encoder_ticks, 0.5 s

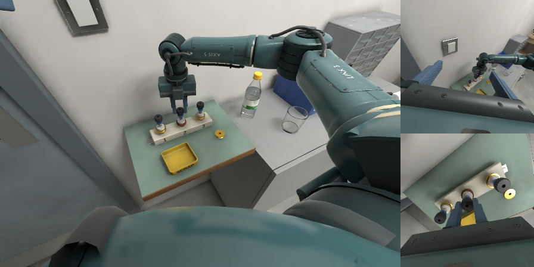R joints 87 34 -94 80 -92 83 66, 544 -184 109, 2 0 -100, -34 -94 -1, 26. L joints 81 48 -36 127 -104 71 26, 435 90 476, 67 -67 -33, -73 -68 -10, 110. Torso joints 437. Base. Head -27 49. Camera 99 -36 512, 58 -30 -75, -46 -89 0
3039,2433,981,2955,1000,2997,2798,26,2966,2590,1644,3496,867,2861,2348,110,437,0,0,2048,1739,2604

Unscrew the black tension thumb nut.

3054,2432,966,2955,1013,2991,2064,17,2972,2587,1644,3491,871,2865,2347,110,434,0,0,2048,1739,2604
